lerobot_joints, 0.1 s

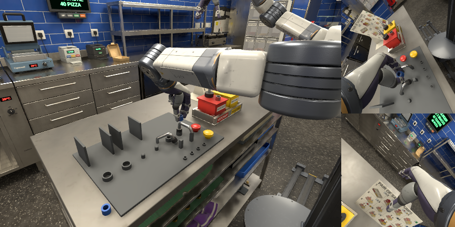R joints 114 24 -69 72 -107 101 -136, 623 -125 445, 0 0 -100, 100 0 0, 96, tips 15 -12 123, 21 106 124, 4 106 125, -13 107 122, -28 104 102. L joints 111 72 -115 91 132 -75 -79, 483 363 131, 0 0 -100, -1 100 0, 14, tips 15 -31 125, 24 -61 125, 7 -61 126, -10 -42 58, -22 -41 52. Torso joints 657. Base. Camera 199 843 421, 50 -74 -45, -83 -56 0
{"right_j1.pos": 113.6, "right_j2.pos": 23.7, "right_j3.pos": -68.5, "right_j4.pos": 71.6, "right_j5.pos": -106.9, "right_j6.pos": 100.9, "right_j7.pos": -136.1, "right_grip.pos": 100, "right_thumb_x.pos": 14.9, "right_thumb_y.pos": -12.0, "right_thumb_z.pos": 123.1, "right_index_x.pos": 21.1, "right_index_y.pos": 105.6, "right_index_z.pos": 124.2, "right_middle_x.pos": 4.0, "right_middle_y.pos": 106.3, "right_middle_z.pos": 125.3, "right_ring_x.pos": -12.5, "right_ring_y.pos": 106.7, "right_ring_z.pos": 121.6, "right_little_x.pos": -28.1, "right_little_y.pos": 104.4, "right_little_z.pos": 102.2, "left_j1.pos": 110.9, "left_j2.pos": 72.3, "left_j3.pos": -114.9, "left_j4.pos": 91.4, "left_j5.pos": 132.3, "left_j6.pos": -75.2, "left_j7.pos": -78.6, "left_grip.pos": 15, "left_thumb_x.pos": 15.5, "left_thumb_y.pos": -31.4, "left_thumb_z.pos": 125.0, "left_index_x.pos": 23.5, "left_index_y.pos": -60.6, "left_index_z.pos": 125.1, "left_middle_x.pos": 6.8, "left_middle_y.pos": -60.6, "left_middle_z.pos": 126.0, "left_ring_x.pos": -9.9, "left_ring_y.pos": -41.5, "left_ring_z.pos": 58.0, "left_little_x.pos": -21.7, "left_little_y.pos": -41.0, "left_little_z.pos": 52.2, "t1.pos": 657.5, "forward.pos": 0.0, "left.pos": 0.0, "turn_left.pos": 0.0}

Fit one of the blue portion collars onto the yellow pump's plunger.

{"right_j1.pos": 113.7, "right_j2.pos": 23.7, "right_j3.pos": -68.5, "right_j4.pos": 71.4, "right_j5.pos": -106.9, "right_j6.pos": 100.9, "right_j7.pos": -136.2, "right_grip.pos": 100, "right_thumb_x.pos": 14.9, "right_thumb_y.pos": -12.0, "right_thumb_z.pos": 123.1, "right_index_x.pos": 21.1, "right_index_y.pos": 105.6, "right_index_z.pos": 124.3, "right_middle_x.pos": 3.9, "right_middle_y.pos": 106.3, "right_middle_z.pos": 125.3, "right_ring_x.pos": -12.6, "right_ring_y.pos": 106.7, "right_ring_z.pos": 121.6, "right_little_x.pos": -28.1, "right_little_y.pos": 104.4, "right_little_z.pos": 102.2, "left_j1.pos": 113.7, "left_j2.pos": 67.6, "left_j3.pos": -115.2, "left_j4.pos": 97.7, "left_j5.pos": 133.1, "left_j6.pos": -70.8, "left_j7.pos": -70.8, "left_grip.pos": 0, "left_thumb_x.pos": 15.8, "left_thumb_y.pos": -40.5, "left_thumb_z.pos": 122.6, "left_index_x.pos": 23.3, "left_index_y.pos": -57.9, "left_index_z.pos": 124.4, "left_middle_x.pos": 5.7, "left_middle_y.pos": -55.7, "left_middle_z.pos": 124.2, "left_ring_x.pos": -10.0, "left_ring_y.pos": -42.1, "left_ring_z.pos": 57.5, "left_little_x.pos": -21.1, "left_little_y.pos": -40.2, "left_little_z.pos": 52.7, "t1.pos": 656.3, "forward.pos": 0.0, "left.pos": 0.0, "turn_left.pos": 0.0}
